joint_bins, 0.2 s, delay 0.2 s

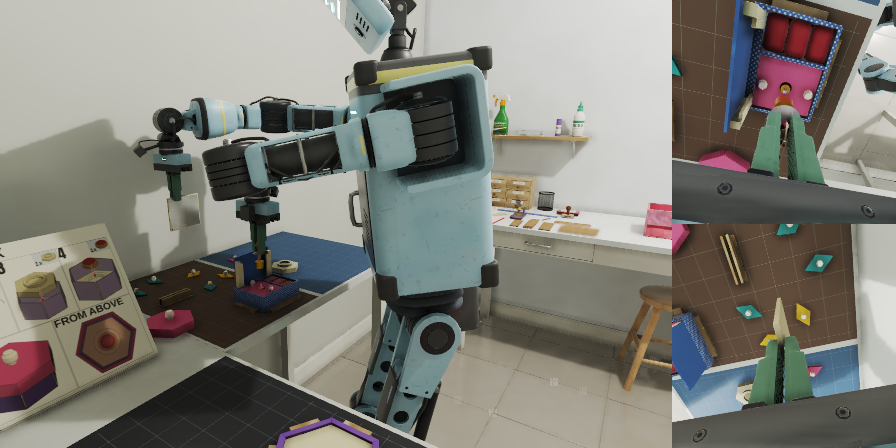R joints 101 29 -96 61 -84 88 -21, 582 -251 264, 0 1 -100, 80 -60 -1, 4. L joints 85 -5 -95 88 -102 87 -33, 334 -110 156, 1 1 -100, -80 60 0, 8. Torso joints 520. Base. Camera 168 977 493, -3 -97 -25, -100 3 -1

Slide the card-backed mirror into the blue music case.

128 128 128 128 128 128 128 0 123 127 124 124 124 123 126 0 128 128 128 128
